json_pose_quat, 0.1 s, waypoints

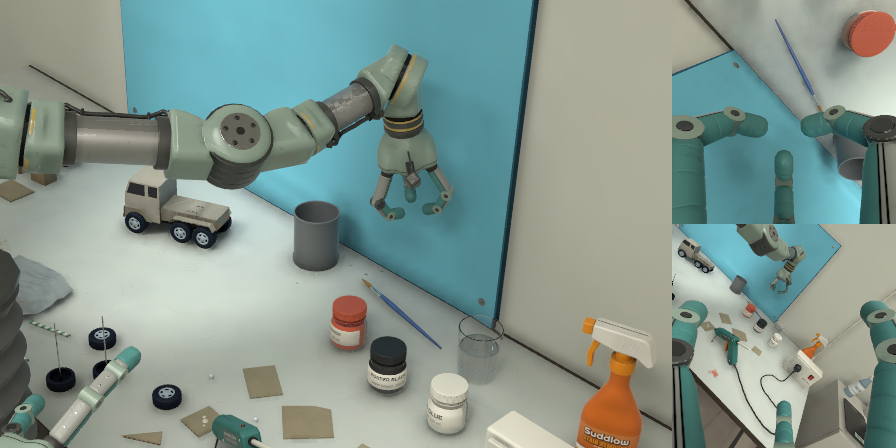R 438 -124 1115, 13 99 -7, 98 -12 15, 142, tips 0 -82 147, 71 41 147, -71 41 147. L 552 654 954, 12 15 -98, -63 -76 -19, 33, tips 0 25 132, 21 -12 132, -22 -13 132. Camera 870 -841 1802, -25 83 -50, 95 30 3
{"right": {"position": [0.438, -0.124, 1.115], "rotation": [0.408, -0.511, -0.524, -0.546], "gripper": 0.142, "thumb": [0.000, -0.082, 0.147], "index": [0.071, 0.041, 0.147], "middle": [-0.071, 0.041, 0.147]}, "left": {"position": [0.552, 0.654, 0.954], "rotation": [0.089, -0.936, 0.338, -0.032], "gripper": 0.033, "thumb": [0.000, 0.025, 0.132], "index": [0.021, -0.012, 0.132], "middle": [-0.022, -0.013, 0.132]}}

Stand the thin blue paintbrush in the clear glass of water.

{"right": {"position": [0.437, -0.124, 1.088]}, "left": {"position": [0.552, 0.654, 0.927]}}
